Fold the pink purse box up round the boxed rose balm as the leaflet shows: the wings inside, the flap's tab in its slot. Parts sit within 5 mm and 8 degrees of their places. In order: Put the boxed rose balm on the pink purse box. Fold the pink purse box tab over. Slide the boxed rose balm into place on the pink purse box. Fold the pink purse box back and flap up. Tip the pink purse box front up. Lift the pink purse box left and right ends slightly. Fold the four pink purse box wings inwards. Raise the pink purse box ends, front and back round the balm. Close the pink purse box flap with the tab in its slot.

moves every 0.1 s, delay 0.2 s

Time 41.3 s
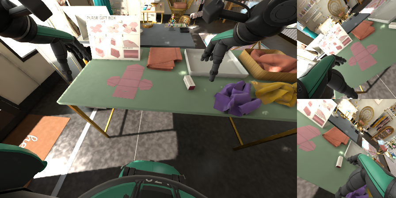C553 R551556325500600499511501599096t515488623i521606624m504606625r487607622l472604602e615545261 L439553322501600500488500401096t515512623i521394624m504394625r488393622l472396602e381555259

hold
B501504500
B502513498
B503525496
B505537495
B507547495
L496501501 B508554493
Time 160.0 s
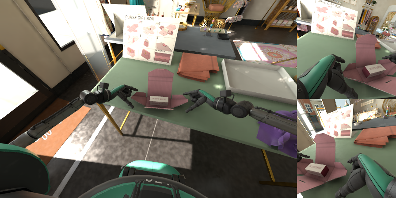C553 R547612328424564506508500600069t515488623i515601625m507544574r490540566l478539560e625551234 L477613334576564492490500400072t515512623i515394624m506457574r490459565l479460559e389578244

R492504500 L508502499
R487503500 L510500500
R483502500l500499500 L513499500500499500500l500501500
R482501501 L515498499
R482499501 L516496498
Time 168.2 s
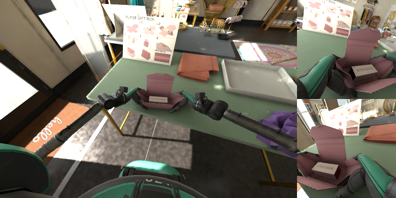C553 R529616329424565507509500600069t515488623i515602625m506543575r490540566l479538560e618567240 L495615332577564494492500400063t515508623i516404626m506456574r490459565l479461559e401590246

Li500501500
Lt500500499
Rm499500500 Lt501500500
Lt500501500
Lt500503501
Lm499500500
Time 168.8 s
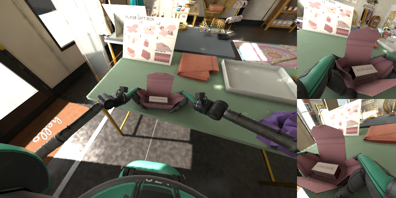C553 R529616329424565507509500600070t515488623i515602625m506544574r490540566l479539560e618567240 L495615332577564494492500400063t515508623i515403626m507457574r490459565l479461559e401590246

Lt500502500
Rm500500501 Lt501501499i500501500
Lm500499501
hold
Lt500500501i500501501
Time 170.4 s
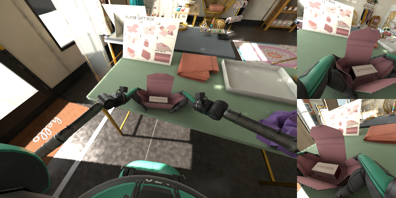C553 R529616329424565507509500600070t515488623i515602625m506544574r490540566l479539560e618567240 L495615332577564493492500400069t515513623i516402626m506456574r490459565l479461559e401590246

Li500494499
Rl501500500 Li500494499
Li500496499
hold
Rm500500501 Lt501499500
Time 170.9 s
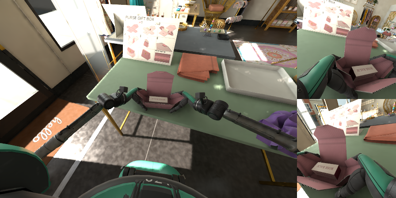C553 R529616329424565507509500600070t515488623i515602625m506544574r490540566l479539560e618567240 L495615332577564493492500400070t515512623i515397624m506457574r490459565l479461559e401590246

Rt499500500 Li500498499
Lm500499500
Rl499500500
Li500496499
Rm501500500
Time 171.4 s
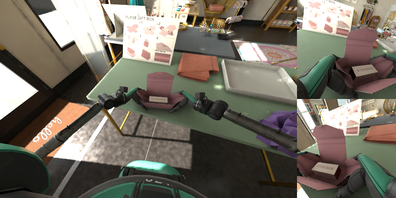C553 R528616329424565507509500600070t515488623i515602625m506543575r490540566l480539560e618567240 L495615332577564494492500400070t516511623i515397624m506457574r490459565l479461559e401590246

hold
Li500501500
hold
Lm500500501
Lt500498499
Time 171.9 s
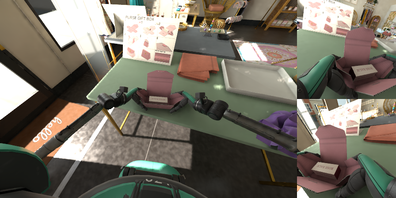C553 R529616329424565507509500600070t515488623i515603625m507543575r490540566l479539559e618567240 L495615332577564494492500400072t516511623i515393623m506456574r490459565l479461559e401590246

Lt500497500
Rm499500500l501500500 Lm500501500
Lt500502501
hold
Lt500502500
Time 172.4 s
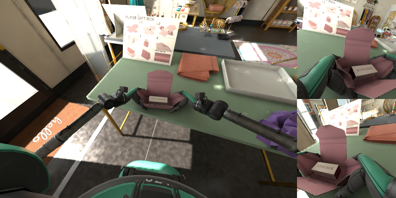C553 R529616329424565507509500600070t515488623i515603625m507543575r490540566l479539559e618567239 L495615332577564494492500400069t515509623i515395623m506456575r490459565l479461559e401590246

hold
Rm500500499
hold
Rl500500501 Lm500499500
hold
Lt501499500
Rl499500500
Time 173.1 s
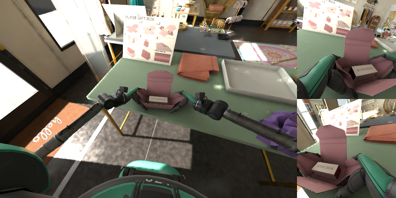C553 R528616329424565507509500600070t515488623i515603625m506543574r490540566l479539559e618567240 L495615332577564494492500400072t515513623i515395623m506457575r490459565l479461559e401590246

Lt501498500
Lm500500499
Rm500501500
Rt501500500 Lt500498500
Rm500500501 Lt500497501
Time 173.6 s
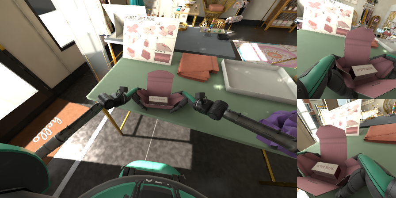C553 R528616329424565507509500600070t514488623i515603624m506543574r490540566l478539560e618567239 L495615332577564494492500400070t516511623i515394623m506456574r490459565l479461559e401590246

hold
Rl501500500 Lm500501501
hold
hold
hold
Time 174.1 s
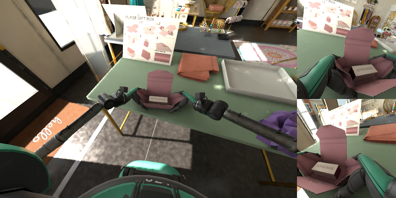C553 R529616329424565507509500600071t515488623i515603624m506544575r490540566l478539560e618567239 L495615332577564494492500400069t515509623i515394623m506456574r490459565l479461559e401590246

hold
Lt501500500
hold
Lm500499500
Li500501500
R500500499m501500500 Li500503501
R499498498 Li500504501
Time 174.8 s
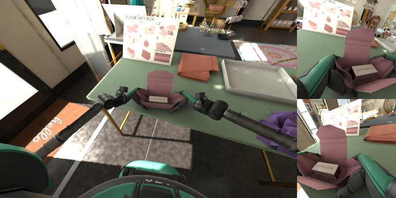C553 R528616329424565507509500600071t515488623i515604624m506544575r490540566l479539560e618567240 L495615332577564494492500400068t516509623i515395623m506456574r490459565l479461559e401590246

R499497497 Li500501501
R498496498m500500499
R498497499 Lt500499500
R497499500 Lm499500499
R497500500 Li500499500m500501500
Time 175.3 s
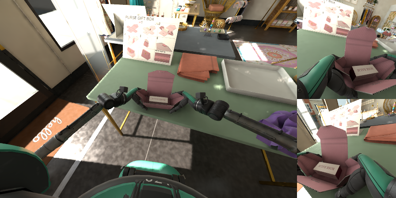C553 R528615329424564507509500600071t515488623i515604624m507544574r490540566l479539560e618567239 L495615332577564494492500400068t516509623i515396624m506456575r490459565l479461559e401590246

Rm499500500
Ri501502499 Li500498500
R499500500i501503499 Li500498499
Rm500500501
Li500499500
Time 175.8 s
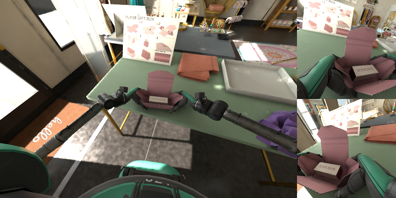C553 R527615329424564507509500600071t515488623i515603624m506544574r490540566l479539560e618567239 L495615332577564494492500400067t515508623i515395624m506457575r490459565l479461559e401590246

Ri500503499
Lm500499499
hold
Ri500499500
Rm500499500 Lt501500500
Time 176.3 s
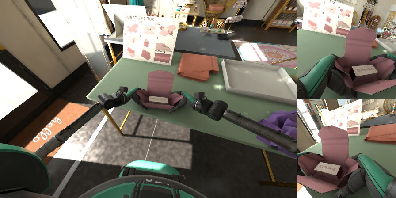C553 R527615329424564507509500600072t515488623i515607623m506544574r490540566l479539560e618567239 L495615332577564494492500400068t515508623i515394623m506456574r490459565l479461559e401590246

hold
Lm500500501
hold
hold
Rm500501500 Lm500501500
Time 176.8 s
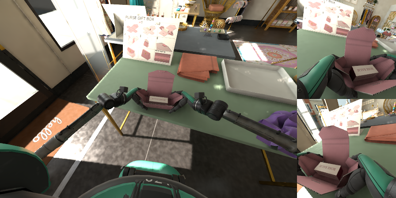C553 R527615329424564507509500600071t515488623i515606623m506543574r490540566l479539560e618567239 L495615332577564494492500400068t516508623i515394624m506456574r490459565l479461559e401590246

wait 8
Rm501500501 Lm500499500
Lt499500500
hold
hold
Lt500503500
Lt500504500m500501500
hold
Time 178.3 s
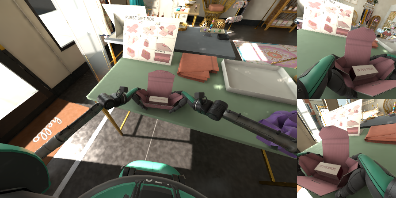C553 R527615329424564507509500600072t515488623i515606623m507544575r490540566l479539560e618567239 L495615332577564494492500400069t515508623i515394624m506456574r490459565l479461559e401590246

Rm499500499
hold
hold
hold
hold
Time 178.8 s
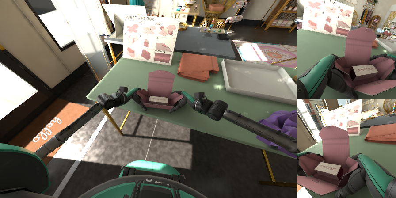C553 R527615329424564507509500600072t515488623i515606623m506544574r490540566l479539560e618567239 L495615332577564494492500400073t515513623i515394624m506457574r490459565l479461559e401590246

Ri500499500
hold
Lt501499500
hold
Ri500501500
Lt502498501
Rm500500501 Lt502497501
Ri500499500
hold
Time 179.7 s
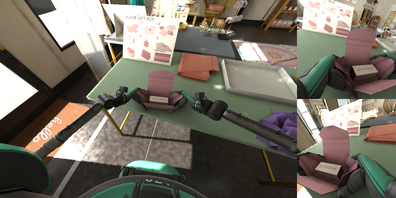C553 R527615329424564507509500600072t515488623i515607623m506544574r490540566l479539560e618567239 L495615332577564494492500400073t515513623i515394624m506457574r490459565l479461559e401590246

Ri501498500
Ri501497501
R500500499t500511502i500492503 L500499500500500501500t500496502
R500500498500501499500t500517502 L501499499500501501500t499489503i500508502m500500499
R500501498t500516501m500500499 L501499499500502501500t500482504i500516504m500500497r500500497l501499498
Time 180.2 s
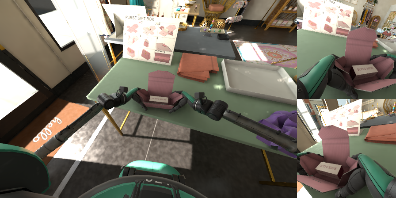C553 R527615329424564507509500600070t515488623i515604623m506544575r490540566l479539560e618567239 L495615332577564493492500400071t516512623i515394624m506457574r490459565l479461559e401590246

R499501498500501499500t500502501i500495501 L501499499500502501500t501478503i501523504m500500497
R499501499500501499500t500506501i501486502m500500498r500500498l500500498 Lt501486501i500512502m500500497r500500497l501500497
Rt500519500i501476500m500500497r500500497l500500497 L501499499500501501500t500496500i500503501m500500497r500500497l500500498
Rt500525499i501476499m500500497r500500497l501500497 Lt499503499i500497500m500500497l500500498
Rm500500497r500500497l501501497 Lt499504499i500496500m500500497r500500497l500500498
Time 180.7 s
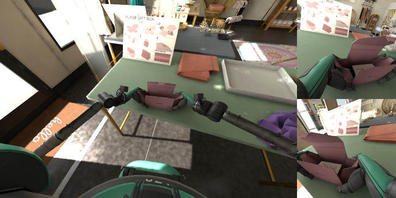C553 R527615328425566508511500599047t515504625i516589627m506544573r490540565l479539559e617568238 L495615332575565492489500401045t515493627i515410627m506457571r490459562l479461557e401589247

Rt502522498i501482498m500500497r500500497 L500500500t500515498i500490498m500500505r500500505l500500504
Ri501481498m500500497r500500497l500500498 Li500491498
Rm500500497r500500497l500500498 L501499500500500501500l500500504
Rt502521497i501479497m500500497l500500498 L504498500501500503500
Rm500500497r500501497l500501498 L506498499501500504500m500499501
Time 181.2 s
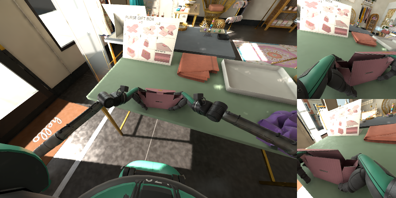C553 R527615328425566508511500599040t515509625i516585626m506544568r490540560l479540554e617569238 L495615332575566491489499401064t514507625i515400626m506457573r490460565l479461559e401589248

L506498499501500504500
Rt502522497i501481498m500500497l500501499 L504498499500500504500
Rr499501499l500501499 Lm500500501
hold
L500500500
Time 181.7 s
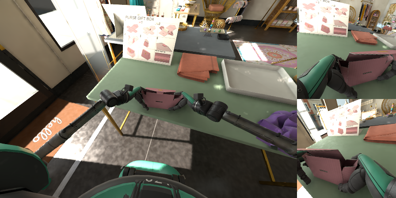C553 R527615328425566508511500599041t515508625i515584626m506544564r490541557l479541552e617568238 L497614331570571492489499401066t515508624i515398625m506456574r490459566l479461560e403591249

Rm500501499r500501499 Lm500500501
L501500501t500494500i500505500
L503500502500502500500m500501500
L505501502t500495500i500505500m500500499
L506500500t500497501i500503501
L504500499500501500500t500490501i500510501m500500499r500500498l500500498
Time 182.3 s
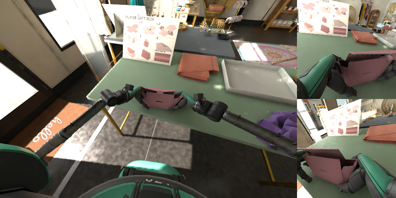C553 R527615328425566508511500599041t515508625i515584626m506545563r490542556l478541551e617568238 L498614332570571491488499401059t515503624i515403625m506457574r490459566l479461560e403591250

Lt500499500i500501500m500500501r500501500l501500500
L500500500r500500501
Lm500500502l500500501
Lm500499502
L501500500t500496500i500504500m500500501
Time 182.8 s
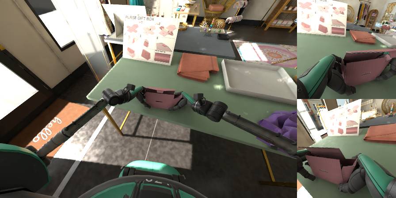C553 R527615328425566508511500599041t515508625i515585626m506545563r490542556l478541551e617569238 L499615332570570490486499401052t515499625i515407626m506457573r490460566l479461559e404591251

L503500500t500490500i500510500
L504499500t500489500i500511500
Lt500490500i500511500
Lt500501500i500500499
Lt501495500i501507500m500499499r500500499l500500499
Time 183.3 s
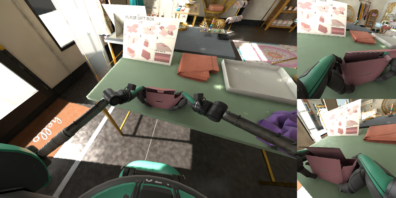C553 R527615328425566508511500599041t515509624i514585626m506545563r490542556l478541551e617568238 L500614332570570490486499401040t515491625i515415626m506457574r490459566l478461560e405591252

Rt500522497r500501500 Lt501485499i502516499m500500497r500500497l501500497
Lt501478497i502523497m500500497
Li501521497m500500497r500500497l501499497
Lt501475496i501524496m500500497r500500497
Lm500500497l500500498
Lm500500497r500500497l500500498
Lm500500497l500500498
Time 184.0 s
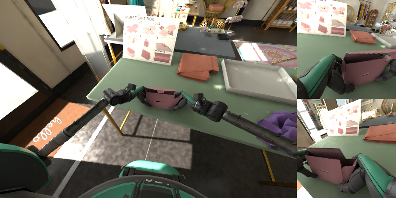C553 R527615328425566508511500599041t514509624i514585626m506545563r490543556l478541551e617569238 L500614332570570490486499401038t515490624i515418625m506456569r490460562l479460556e405591252

Rt501512500i502489500 Lm500500497r500500497l500499498
Rt500501500i500499500
Rt500499500i500501500 Lm500500497r499499498l500499498
Rt500499500i500501500
Rt500499500i500502500
Rt500498500i500502500 L500500500m500499498r500499499l500499499
Rt501494500i500506500m500500502r500499502l500499502
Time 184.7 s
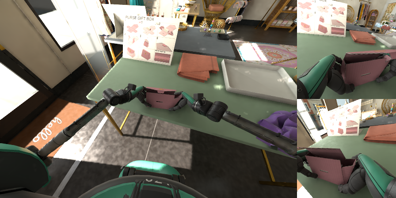C553 R527615328425566508511500599045t514506624i514587626m506545562r490543556l478541551e617569238 L500614332570570490486499401038t515490624i514418625m507456564r490459557l478459552e405591252

Rt501495500i501504500m500498508r500500504l500499503
Rt501497500m500499507r500499505l501497504 Lr500499499
Rm500499510r500499503l501499505
R499500500500501499500r500497504
R495500501499502496500m500500503r500498503l500500503
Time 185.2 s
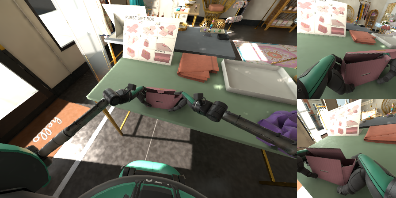C553 R527615328425566508511500599051t515501624i515592626m506544570r490542561l479539555e617569238 L500614332570570490486499401039t515490624i514418625m507454563r490458556l478458551e405591252

R493500501499503495500r500499503
R493500501500502496500r500500502l500500502
R495499500500501497500
Ri500501500m500500501
R499499500
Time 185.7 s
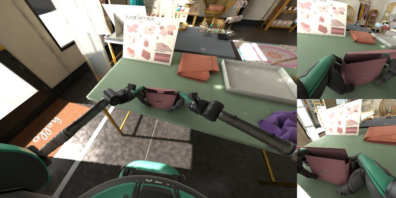C553 R525616328429570510514500599051t515501624i515592626m506543574r490540565l478539559e615572239 L500614332570570490486499401039t515490624i514418625m507454563r490457556l478458551e405591252

hold
Rr500500501
R498500500
R497500500
hold
R498499500
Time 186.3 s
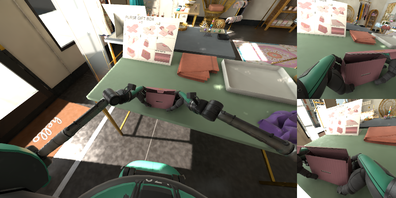C553 R524615328430571510514500599052t515501624i515592626m506543574r490540566l478539560e615572239 L500614332570570490486499401039t515490624i514418625m507454563r490457556l478458551e405591252

R503498499
R514496496500500501500
R523492495500500502500
R523487497501501504500
R521479502502502506500
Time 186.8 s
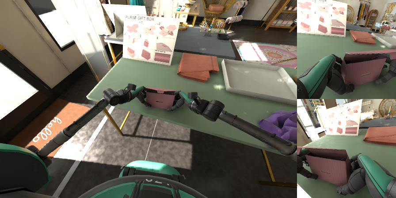C553 R525615328430570510514500599052t515501624i515592626m506543575r490540566l479539560e616570238 L500614332570570490486499401039t514490624i514418625m507454563r490457556l478458551e405591252

R520467509503502509500
R517457516505502510500
R512453519506504510500
R505454519506506509500
R495459518506508508500
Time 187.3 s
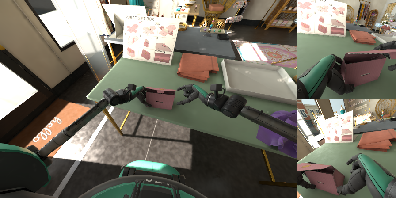C553 R537600331422560516518497598052t515501624i515592626m506544575r490540566l479539560e623560234 L500614332570570490486499401039t514490624i514418625m507455563r490457556l478458551e405591252

R488470515506507506500e491518508
R483486511503504503500e490518511
R478497505500502500500e488519513
R473503499e485522512
R475504497e487519508
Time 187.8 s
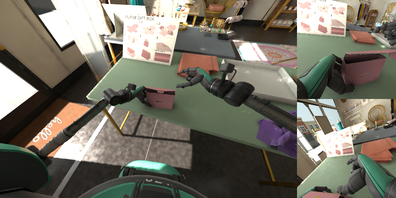C553 R534582340418548529529491595052t515501624i515593626m506544575r490540566l479539560e620564237 L500614332570570490486499401039t515490624i514418625m507455563r490457556l478458551e405591252

R487502498
hold
hold
R501504498498501498500
R500507496496502497500
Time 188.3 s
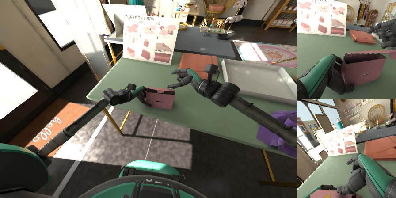C553 R525583340418549530529492595052t515501624i515593626m506544575r490540566l479539560e615571240 L500614332570570490486499401039t514490624i514418625m507455563r490457556l478458551e405591252

R499507494496502497500
R499507492497501497500t499500500
R499507492498501497500
R499507494498501497500
R498506495498501498500t497499500
